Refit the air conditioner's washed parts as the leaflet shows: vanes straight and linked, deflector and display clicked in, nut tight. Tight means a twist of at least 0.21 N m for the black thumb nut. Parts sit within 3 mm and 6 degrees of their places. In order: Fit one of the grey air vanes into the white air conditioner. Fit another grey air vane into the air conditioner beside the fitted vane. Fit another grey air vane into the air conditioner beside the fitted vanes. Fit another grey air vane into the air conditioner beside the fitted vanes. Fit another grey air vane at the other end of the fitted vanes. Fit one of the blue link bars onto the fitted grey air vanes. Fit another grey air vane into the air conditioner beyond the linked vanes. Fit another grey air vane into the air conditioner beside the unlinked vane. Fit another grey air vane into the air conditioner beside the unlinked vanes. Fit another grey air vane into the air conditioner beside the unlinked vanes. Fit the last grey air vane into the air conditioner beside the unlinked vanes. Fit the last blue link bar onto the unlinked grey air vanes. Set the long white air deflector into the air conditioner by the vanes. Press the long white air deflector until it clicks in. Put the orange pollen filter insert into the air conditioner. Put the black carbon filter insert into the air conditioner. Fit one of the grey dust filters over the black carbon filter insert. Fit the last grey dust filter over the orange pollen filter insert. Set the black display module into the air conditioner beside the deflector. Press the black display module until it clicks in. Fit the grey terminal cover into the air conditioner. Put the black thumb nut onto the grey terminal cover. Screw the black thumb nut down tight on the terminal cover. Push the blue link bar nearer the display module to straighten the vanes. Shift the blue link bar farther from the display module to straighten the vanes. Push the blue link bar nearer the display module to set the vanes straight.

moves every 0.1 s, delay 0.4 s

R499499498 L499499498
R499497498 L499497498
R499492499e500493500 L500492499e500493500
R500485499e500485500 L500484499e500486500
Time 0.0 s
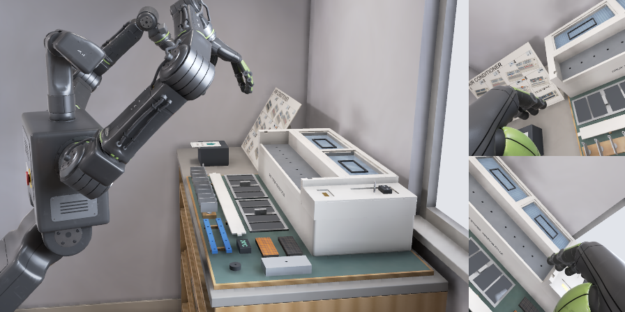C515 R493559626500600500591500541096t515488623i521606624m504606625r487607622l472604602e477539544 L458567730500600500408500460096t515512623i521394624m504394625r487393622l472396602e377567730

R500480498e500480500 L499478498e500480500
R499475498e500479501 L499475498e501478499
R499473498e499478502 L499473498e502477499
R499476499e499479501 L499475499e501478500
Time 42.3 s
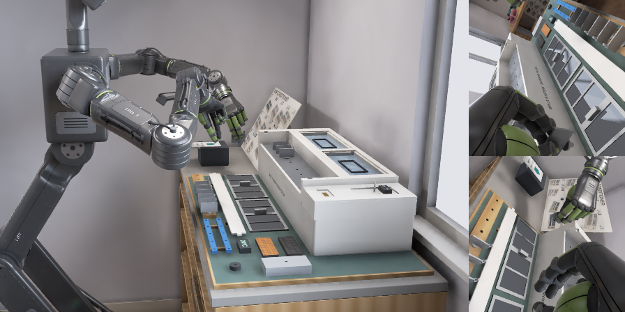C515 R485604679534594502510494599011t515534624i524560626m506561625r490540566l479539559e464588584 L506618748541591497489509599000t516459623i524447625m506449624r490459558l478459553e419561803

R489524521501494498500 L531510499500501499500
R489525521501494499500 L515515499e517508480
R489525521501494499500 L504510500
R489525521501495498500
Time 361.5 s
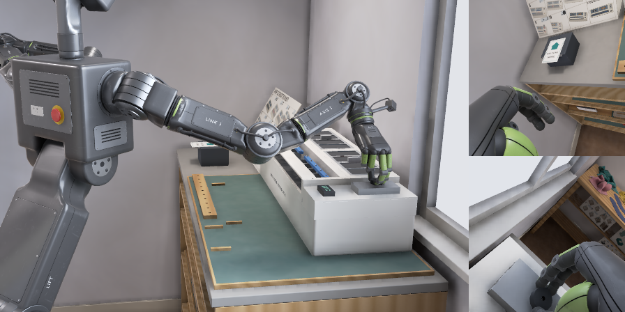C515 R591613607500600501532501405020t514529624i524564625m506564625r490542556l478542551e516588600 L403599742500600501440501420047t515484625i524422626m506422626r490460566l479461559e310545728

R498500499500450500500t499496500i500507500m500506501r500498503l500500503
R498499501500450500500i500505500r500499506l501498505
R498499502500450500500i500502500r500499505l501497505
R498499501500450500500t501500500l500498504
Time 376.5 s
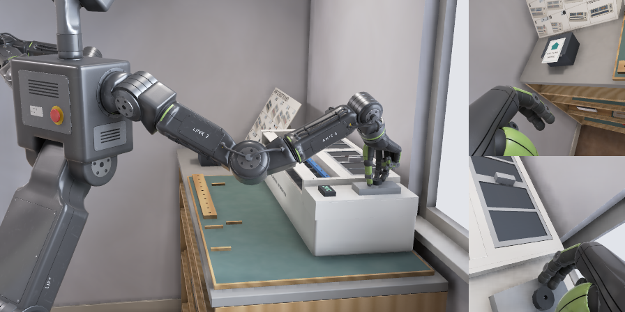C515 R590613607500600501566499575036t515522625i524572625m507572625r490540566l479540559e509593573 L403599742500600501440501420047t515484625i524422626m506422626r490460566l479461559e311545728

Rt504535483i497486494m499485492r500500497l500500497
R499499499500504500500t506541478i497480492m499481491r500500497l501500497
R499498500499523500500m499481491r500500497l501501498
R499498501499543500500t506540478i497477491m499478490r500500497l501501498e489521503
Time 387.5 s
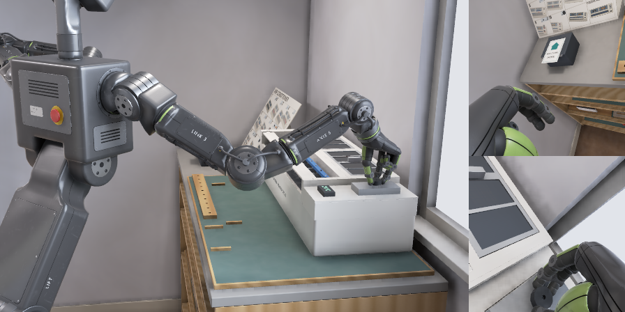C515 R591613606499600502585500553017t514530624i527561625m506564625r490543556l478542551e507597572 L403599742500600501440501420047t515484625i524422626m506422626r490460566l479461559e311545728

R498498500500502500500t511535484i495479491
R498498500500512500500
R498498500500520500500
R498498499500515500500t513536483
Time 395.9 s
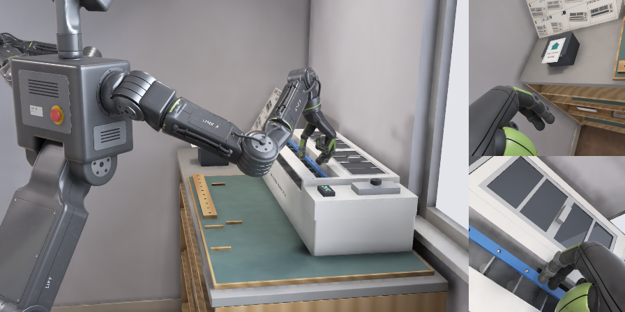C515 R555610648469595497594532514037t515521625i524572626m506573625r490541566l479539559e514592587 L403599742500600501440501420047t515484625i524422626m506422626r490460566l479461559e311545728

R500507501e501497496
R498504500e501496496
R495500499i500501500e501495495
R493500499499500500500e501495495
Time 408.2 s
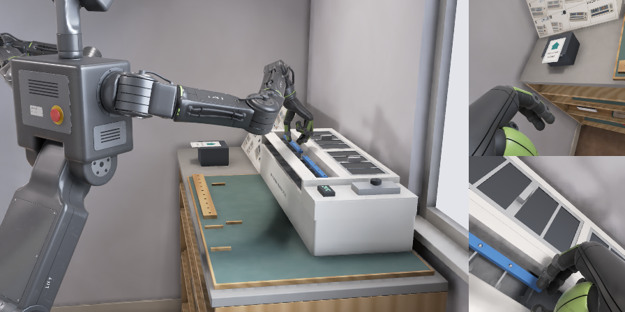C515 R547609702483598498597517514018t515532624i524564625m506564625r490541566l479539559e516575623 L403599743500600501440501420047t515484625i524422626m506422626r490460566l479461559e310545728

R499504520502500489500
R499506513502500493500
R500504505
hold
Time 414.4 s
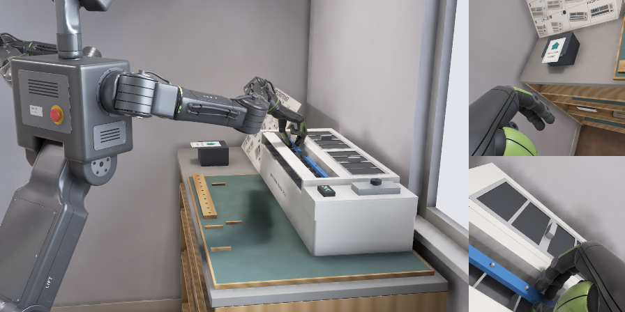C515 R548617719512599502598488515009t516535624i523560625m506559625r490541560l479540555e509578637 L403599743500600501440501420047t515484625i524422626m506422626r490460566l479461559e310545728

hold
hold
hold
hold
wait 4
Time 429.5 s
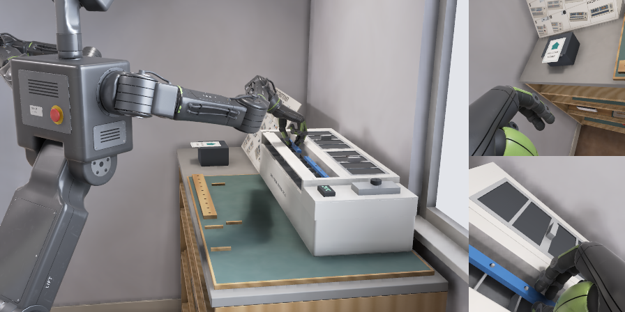C515 R548616720510599502598490515009t516535624i524559625m506559625r490541560l479540555e509577637 L403599743500600501440501420047t515484625i524422626m506422626r490460566l479461559e310545728

hold
hold
hold
hold
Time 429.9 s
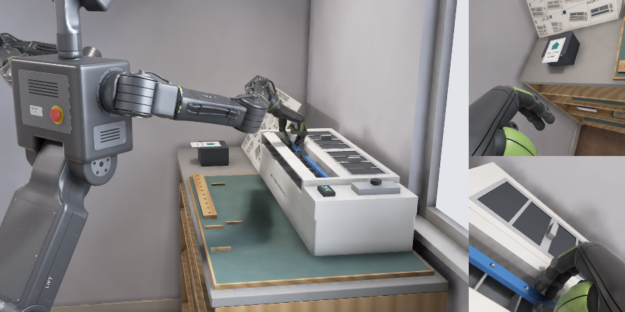C515 R548616720510599502598490515009t515535624i524559625m506559625r490541560l479540555e509577637 L403599743500600501440501420047t515484625i524422626m506422626r490460566l479461559e310545728

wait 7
Rt501504499
hold
hold
hold
hold
hold
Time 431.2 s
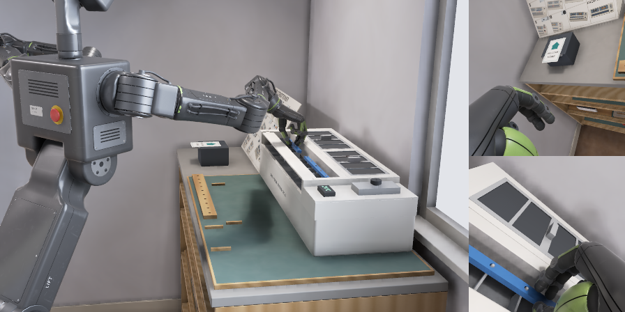C515 R548616720510599502598490515009t515535624i524559625m506559625r490541560l479540555e509577637 L403599743500600501440501420047t515484625i524422626m506422626r490460566l479461559e310545728

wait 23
Ri499497499m500497499
Rt500503499i499498499m500498499
Rt500501500i500499500m500499500
Rt500499500i501502500m500502500
R499500498t500497500i501504500m500504500
Ri500503500
hold
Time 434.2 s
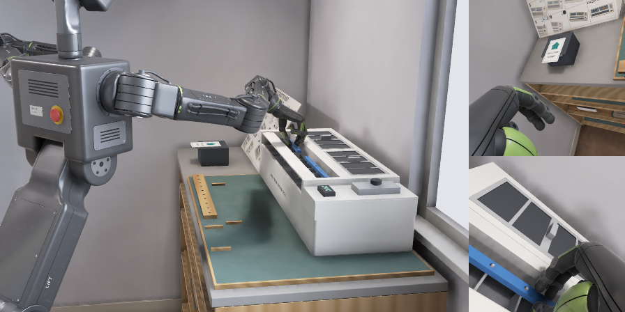C515 R548616720510599502598490515009t515535624i523559625m506558625r490541560l479540555e509577637 L403599743500600501440501420047t515484625i524422626m506422626r490460566l479461559e310545728

hold
R501499499
R501497499t500492500i500508500m500512501r500500501l500500501
R500490499500500501500t500490500i500510500m500516501r500500502l500500502
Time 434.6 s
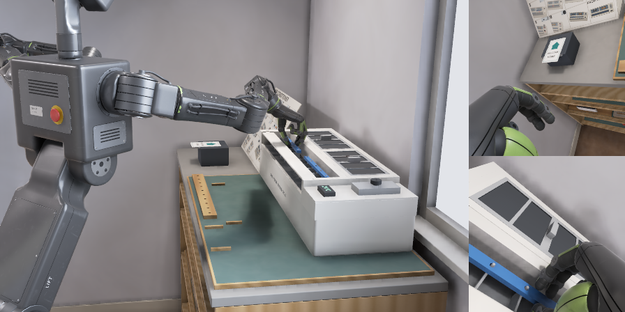C515 R548617719510599502598490515014t515532624i524562625m506560624r490541560l479540555e509578637 L403600743500600501440501420047t515484625i524422626m506422626r490460566l479461559e310545728

R500486498500500504500m500515501
R499488498499500507500m500508500r500500502l500500502
R499492498499500510500m500499500r499500502l500500502
R498494499499500511500t500499501m500496500
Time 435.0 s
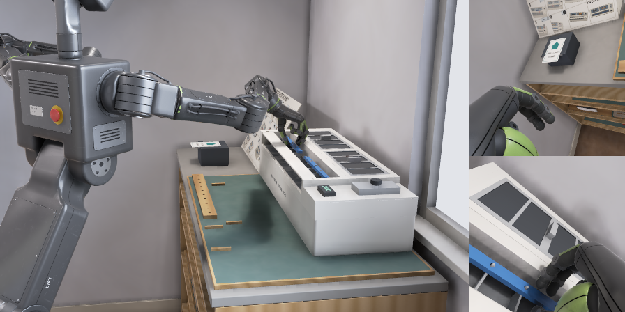C515 R548616719510600502598490515024t515528624i524567625m506566625r490541561l479540555e509577637 L403600743500600501440501420047t515484625i524422626m506422626r490460566l479461559e310545728

R498495499499500512500r500500502
R498495499498500512500l500499501
R499495498498500511500m501499500r500499501
R498494498499500511500r500499501
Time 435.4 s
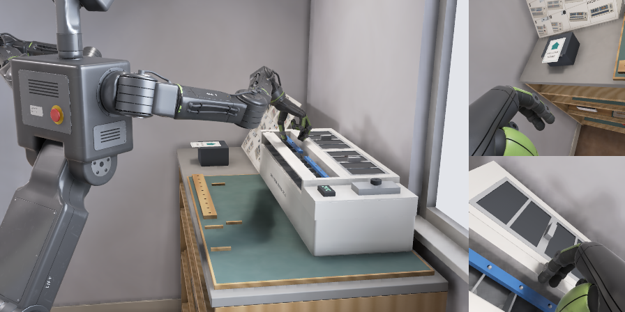C515 R547612719498600501599502515038t515522624i524573625m506576625r490541564l478540558e509574639 L403599743500600501440501420047t515484625i524422626m506422626r490460566l479461559e310545728

R499495498499500511500
R499498498499500509500l501500500
R499501498499500506500
hold
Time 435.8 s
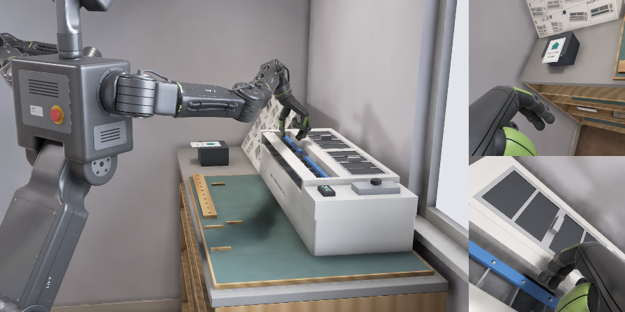C515 R546610719481598498597520514037t515521625i524573625m506573625r490541565l478539559e507571643 L403599743500600501440501420047t515484625i524422626m506422626r490460566l479461559e310545728

hold
hold
hold
hold
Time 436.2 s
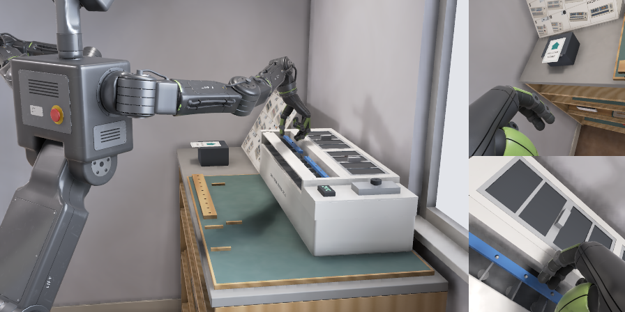C515 R545610719469595496594531514037t515521625i524573625m507573625r490540566l479539559e505567647 L403599743500600501440501420047t515484625i524422626m506422626r490460566l479461559e310545728

R498503498
R497507498
R498509498
R498508498
R496504498
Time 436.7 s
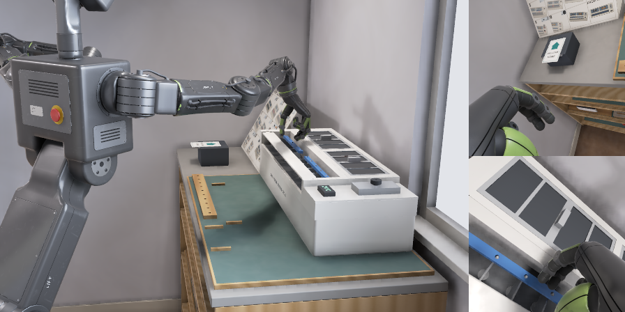C515 R545610719469595496594531514037t515521625i524573625m507573625r490540566l479539559e504567647 L403599743500600501440501420047t515484625i524422626m506422626r490460566l479461559e310545728

R494501498
R493501497500500501500
R493501497
R494501498
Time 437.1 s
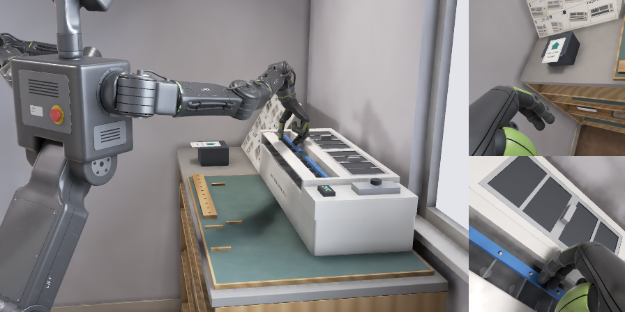C515 R544613719469595496594531514037t515521625i524572625m507573625r490540566l479539559e505569646 L403599743500600501440501420047t515484625i524422626m506422626r490460566l479461559e310545728

R494501498i500501501
R495500498
R496499497
R497496497
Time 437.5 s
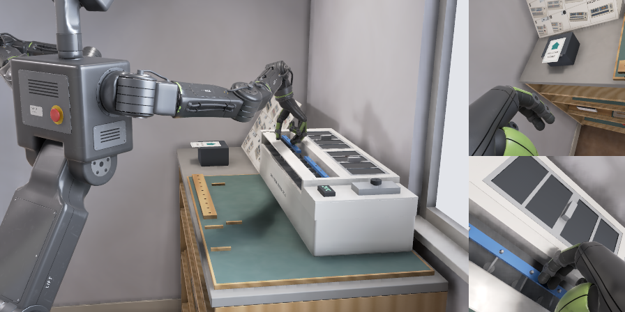C515 R542613718469595496594531514036t515521625i524572625m507573625r490540566l479539559e506571645 L403599743500600501440501420047t515484625i524422626m506422626r490460566l479461559e310545728

R498492498
R499484498
R500479493e504488496
R504479477
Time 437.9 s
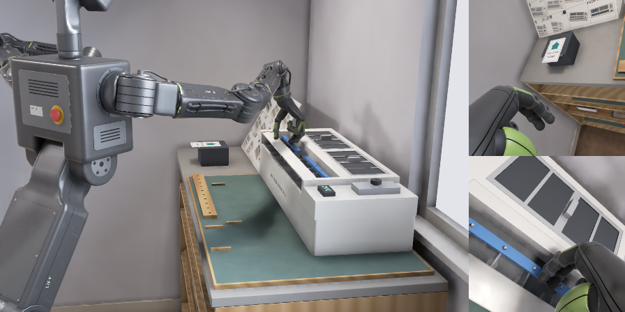C515 R540613718469595496594531514037t515521625i524573626m507573625r490540566l479539559e506571644 L403600743500600501440501420047t515484625i524422626m506422626r490460566l479461559e310545728

R508482460
R511488450
R511492448
R511497448
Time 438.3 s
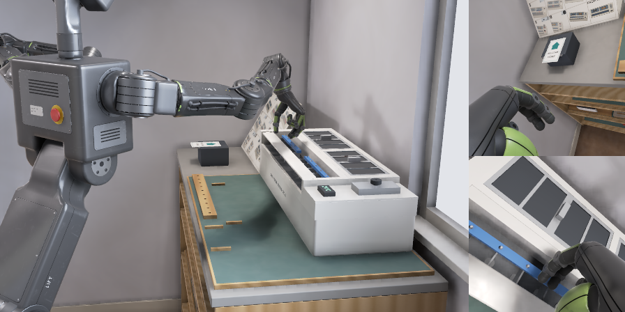C515 R540606716469595496594531514037t515521625i524573626m507573625r490540566l479539559e507569643 L403599743500600501440501420047t515484625i524422626m506422626r490460566l479461559e310545728

R511499448
R511500449
R510501449
R510503449
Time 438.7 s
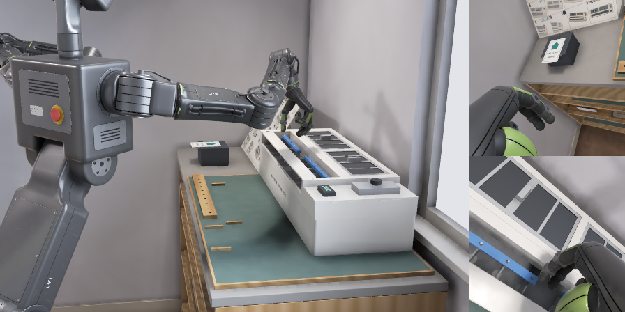C515 R545601695469595496594531514037t515521625i524573626m507573625r490540566l479539559e516571625 L403599742500600501440501420047t515484625i524422626m506422626r490460566l479461559e310545728

R510506449
R510509450e497496453
R510511454e495494457
R507513466
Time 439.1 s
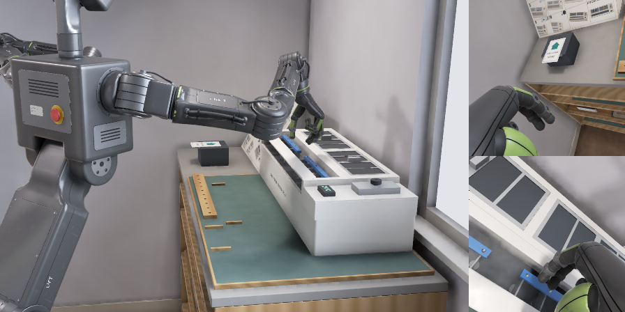C515 R551602673469595496594531514037t515521625i524573626m507573625r490540566l479539559e520573604 L403599742500600501440501420047t515484625i524422626m506422626r490460566l479461559e310545728

R503513479500501500500
R501508490
hold
hold
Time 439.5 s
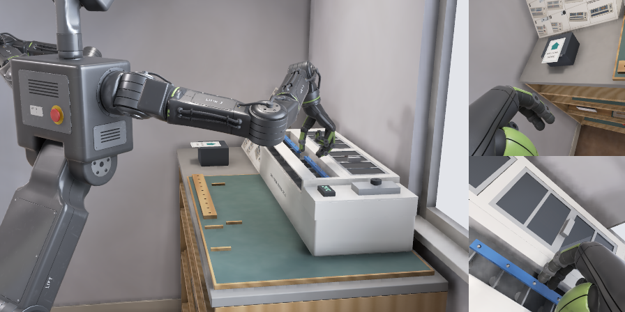C515 R556607653469595496594531514037t515521625i524573626m507573625r490540566l479539559e519572583 L403599742500600501440501420047t515484625i524422626m506422626r490460566l479461559e310545728

hold
hold
hold
R498499500
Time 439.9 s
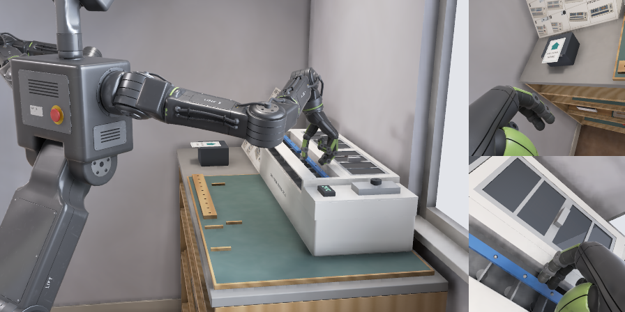C515 R556610649469595497594531513037t515521625i524573626m507573625r490540566l479539559e518572578 L403599742500600501440501420047t515484625i524422626m506422626r490460566l479461559e311545728

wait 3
R498502500
R497505500500499500500
R496507500
R496506500
R496503500
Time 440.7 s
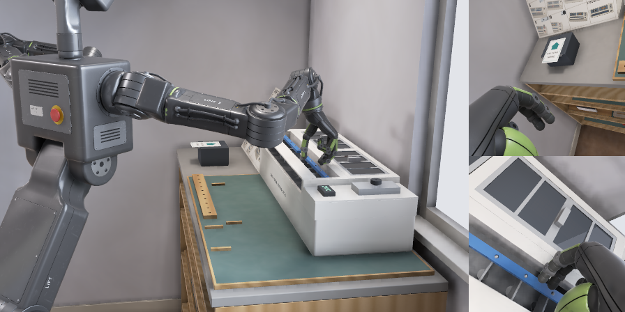C515 R556610649469595497594531513037t515521625i524573626m507573625r490540566l479539559e518572578 L403599742500600501440501420047t515484625i524422626m506422626r490460566l479461559e311545728

R494501499
R493500499499500501500
R492501499
R492501499i500499499
